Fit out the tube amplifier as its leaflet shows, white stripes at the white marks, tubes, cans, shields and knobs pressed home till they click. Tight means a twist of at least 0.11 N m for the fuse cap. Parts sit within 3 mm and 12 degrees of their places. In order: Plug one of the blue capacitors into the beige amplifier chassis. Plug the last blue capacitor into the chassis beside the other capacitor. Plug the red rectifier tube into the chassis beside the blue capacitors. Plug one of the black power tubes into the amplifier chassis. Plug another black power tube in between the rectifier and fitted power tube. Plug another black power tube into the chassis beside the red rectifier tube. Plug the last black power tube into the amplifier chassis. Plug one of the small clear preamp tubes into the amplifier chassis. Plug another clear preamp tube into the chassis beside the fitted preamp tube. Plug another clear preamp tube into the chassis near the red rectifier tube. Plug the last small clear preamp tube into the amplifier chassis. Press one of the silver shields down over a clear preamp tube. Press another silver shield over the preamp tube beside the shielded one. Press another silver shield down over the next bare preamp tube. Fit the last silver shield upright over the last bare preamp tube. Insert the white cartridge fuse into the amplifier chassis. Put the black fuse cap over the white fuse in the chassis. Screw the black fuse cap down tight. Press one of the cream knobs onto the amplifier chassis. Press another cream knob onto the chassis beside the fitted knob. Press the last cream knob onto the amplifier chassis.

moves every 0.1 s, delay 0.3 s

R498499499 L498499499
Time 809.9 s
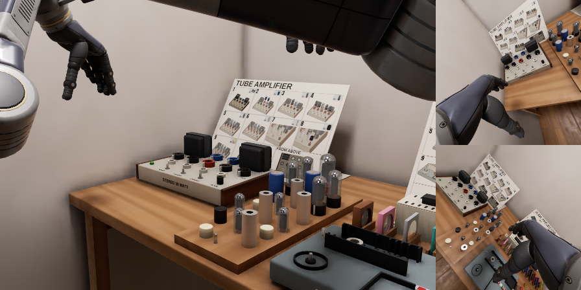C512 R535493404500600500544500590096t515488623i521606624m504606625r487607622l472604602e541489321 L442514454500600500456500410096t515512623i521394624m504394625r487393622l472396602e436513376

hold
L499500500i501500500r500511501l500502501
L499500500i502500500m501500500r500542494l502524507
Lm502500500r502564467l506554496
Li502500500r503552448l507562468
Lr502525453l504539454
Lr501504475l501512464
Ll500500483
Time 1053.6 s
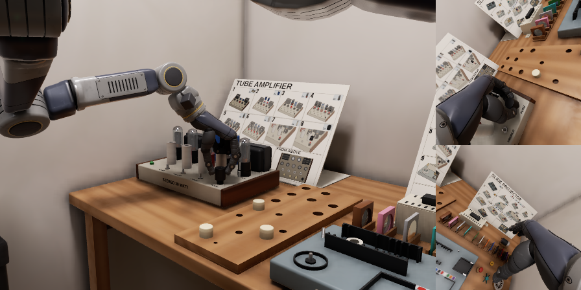C512 R605499375500600500569500572096t515488623i521606624m504606625r487607622l472604602e585495294 L506561481500600501400500494020t516473625i524438626m506438626r490460566l478461559e413518449

L500499499499553500500r500500497e547476525
L500499499500553499500i498509497m500506498r500500497l501500498
L500499499500547499500l501499498
L500499499500526500500
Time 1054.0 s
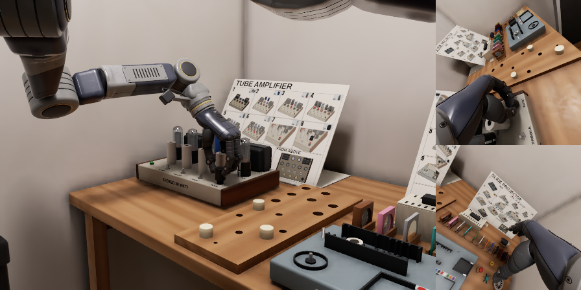C512 R605499375500600500569500572096t515488623i521606624m504606625r487607622l472604602e585495294 L506561481500600500426500567017t515470625i524437626m506438625r490460563l479461557e429510459

Lr500500497l500500498
hold
L499499499t500486496l500500498
Lt500491498i499506499m500503499
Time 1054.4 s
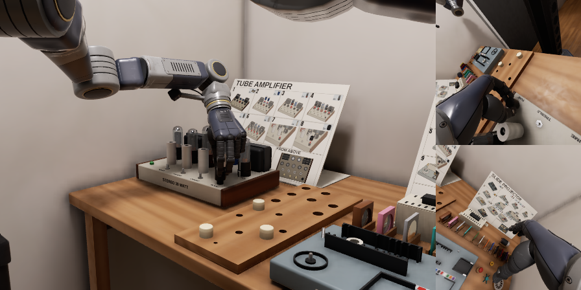C512 R605499375500600500569500573096t515488623i521606624m504606625r487607622l472604602e585495294 L506561481500600499470501595017t516470625i524437626m506438625r490460561l479460555e442505462

Lt500498500i500501500m500501500r500500501l500500501
L499500499500492500500t500501500i500499500m500499500
L499500499500473500500t500502500i500498500m500497500e474509495
L499500499500456500500t500503500i500496500m500496500
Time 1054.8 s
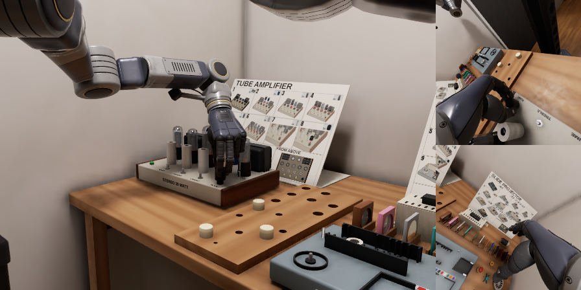C512 R605499375500600500569500572096t515488623i521606624m504606625r487607622l472604602e585495293 L506561481500600500470500595018t516471625i524436626m506438626r490460559l479460553e442505462

L498500499500449500500t500504500i500495500m500495500r500500501e453521481
L498500499500447500500t500503499i500497500r500500503l500500502
L499499499500447499500t500501499i500499500r500499503l501501503e461519475
L500499499501448499500t500499499r500499503
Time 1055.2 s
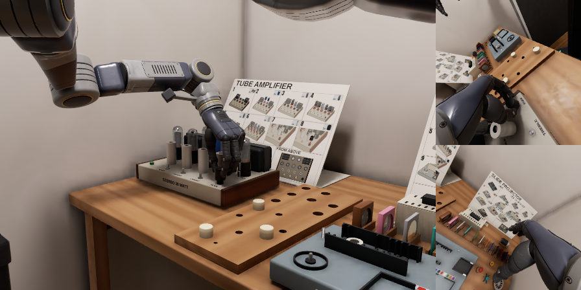C512 R605499375500600500569500572096t515488623i521606624m504606625r487607622l472604602e585495293 L506561481499600500423500564026t515474625i524433626m507434626r490460560l478460554e425512458

L500500499500450500500r500499503l501501502e482524474
L500499499500455500500t500495500i500506500m500505500r500500503l500500503
L500498499500473499500t500495500i500507500
L500499499500496499500t500495500i500507499m500506500
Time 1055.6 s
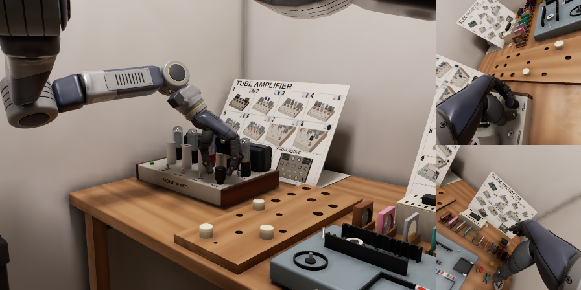C512 R605499375500600500569500572096t515488623i521606624m504606625r487607622l472604602e585495294 L506561481500600500401499490028t515475624i524432626m507432626r490459564l479461557e412521446

L499501499500520500500t500501500i500507500m500506500
L499501500500539501500i500502500m500506500
L499500500500549501500t500495499i499503499m500502499
L498500500500552500500t501489497i499505497m500502498r500500498l500499498
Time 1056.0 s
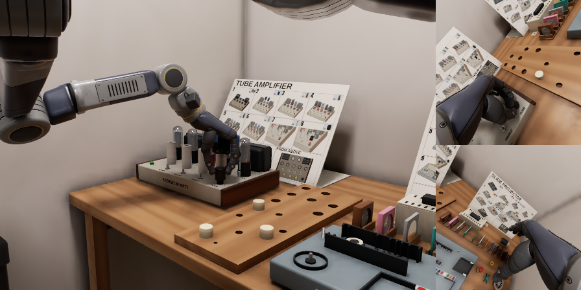C512 R605499375500600500569500572096t515488623i521606624m504606625r487607622l472604602e585495294 L506561481500600500402500480020t515473625i524437626m507438626r490460566l479461560e411523445

L498500499500553499500t501485496i499508497m499504497r500500497l501500497
L499499499500554500500i499509497m499506497
L499499499500553500500r499500497l501500497e551474524
L499499499499550500500t500491498i498508498m500505498r500500498
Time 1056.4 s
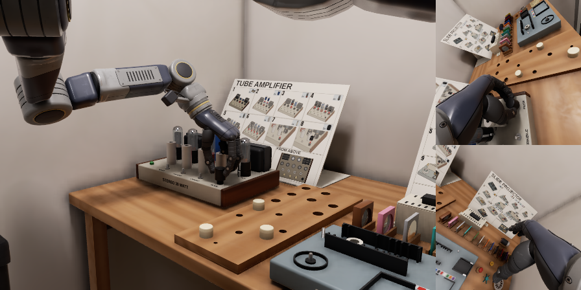C512 R605499375500600500569500572096t515488623i521606624m504606625r487607622l472604602e585495294 L506561481500600500416500554018t515471624i524437626m506439625r491459564l479461558e423515455

L499498499500532500500t500497499i499503499m500502499r500499500l500499500
L499498500500508500500t500501500i500499500m500499500r500500502l500500502
L498499500501481500500t500502500i500498500m500497500r500500502
L498499500501460500500t500503500i500497500m500496500e461516490
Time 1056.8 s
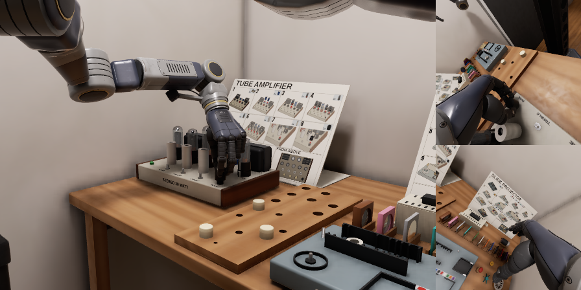C512 R605500375500600500569500572096t515488623i521606624m504606625r487607622l472604602e585495293 L506561481500600499468501595018t515471624i524437626m506439625r490460562l479461555e441506462

L498499499500450500500i500497500
L499500499500447500500t500501500m500498500e455522478
L500500499500447499500
L500499499500448499500t500499500
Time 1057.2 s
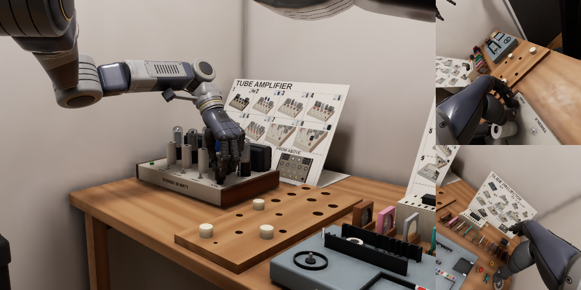C512 R605499375500600500569500572096t515488623i521606624m504606625r487607622l472604602e585495293 L506561481499600500427500568024t515474624i524434626m506435625r490460564l479461557e427512458

L500499499500450500500i500499500m500498500r500500501l500500501e476514478
L500499499500453500500i499502499m501500500r500500502l500500502
L500499499500467499500t500496500i499507499m501504500
hold
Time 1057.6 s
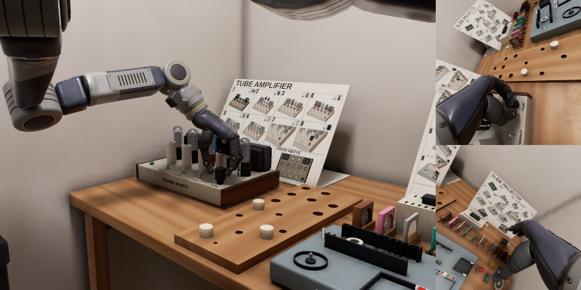C512 R605499375500600500569500572096t515488623i521606624m504606625r487607622l472604602e585495294 L506561481499600500400499496025t515474624i525432626m506434625r491460564l479461558e412520447

L500500499500510500500t500501500m500504500
L499500499500531500500t500499500i500499500m499500500
L499500500500544500500t500493498i500501499m500502499l500500499
L499500500500550500500t500487497i499504499m500504498r500500497l500500497
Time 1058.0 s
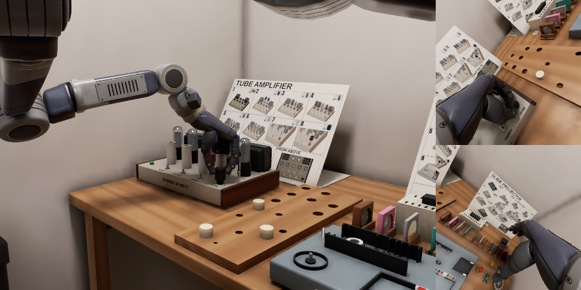C512 R605499375500600500569500572096t515488623i521606624m504606625r487607622l472604602e585495294 L506561481500600500403500474021t515473625i524438625m507437625r491460566l479461559e411522445

L499499499500553500500t500486496i499506498m500505498l501500497
L500499499500553500500t500489497i499507498e541477527
L500499499500553499500i499508498m500505498r499500497l501499498
L499499499500553499500l500500498
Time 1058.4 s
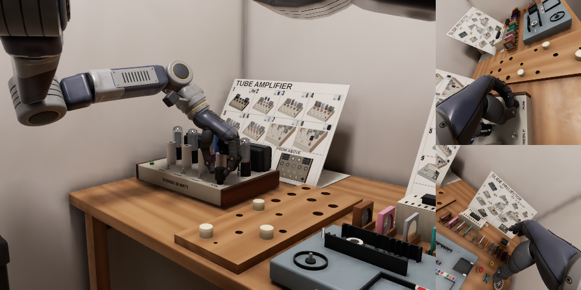C512 R605499375500600500569500572096t515488623i521606624m504606625r487607622l472604602e585495294 L506561481500600500411500545018t515470624i524436625m506438625r491460563l479461557e420515454

L500498499500542500500t500489497r500500497l500500498
L500498499500521500500t500493499i499505499m500503499r500499497l500500498e524487506
Lt500491498i499506498m500503499l500499498
L498498499501501500500t500489497m500504499r500499497l500499498
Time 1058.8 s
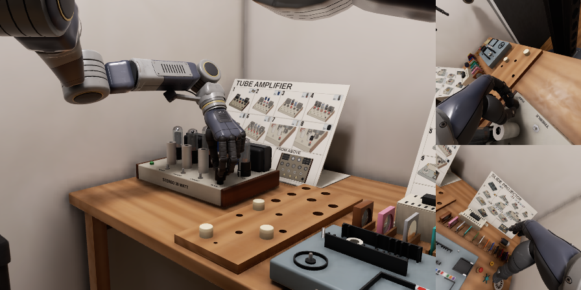C512 R605499375500600500569500572096t515488623i521606624m504606625r487607622l472604602e585495293 L506561481500600499465501594018t515470624i524437625m506438625r490460561l479460555e440506462

Lt499492498i499505498m500503499l500499498
Lr500499498
Ll500499499
Lt500492498r499499499
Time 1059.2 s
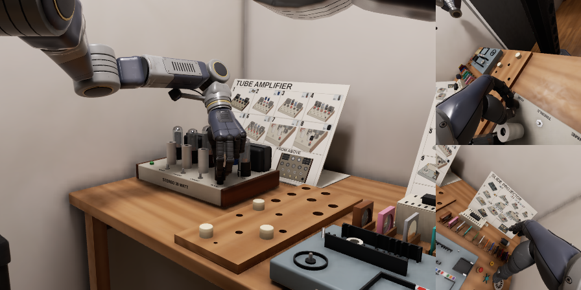C512 R605499375500600500569500572096t515488623i521606624m504606625r487607622l472604602e585495293 L506561481500600500471501596018t515471624i524437625m507438625r490459557l478459552e442504463

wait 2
L499498499500499500500t500496499i500503499m500502499
L499499499500494500500t500499500i500501500m500501500
L499499499500477500500t500501500i500499500m500499500r501500500
L498499499500459500500t500502500i500497500m500497500e460517489
L498499499500450500500t500503500i500496500m500497500
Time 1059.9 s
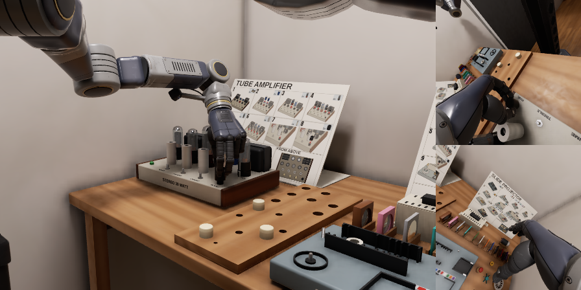C512 R605499375500600500569500572096t515488623i521606624m504606625r487607622l472604602e585495293 L506561481500600500469500595019t515471624i524437625m507438625r490458556l478458551e440505462

L498500499500448500500t501502500m500498500
L499500499500447500500i500499500e460519476
L500500499501447500500
L500500498501450499500m500498500r499500501l500501501e480524473
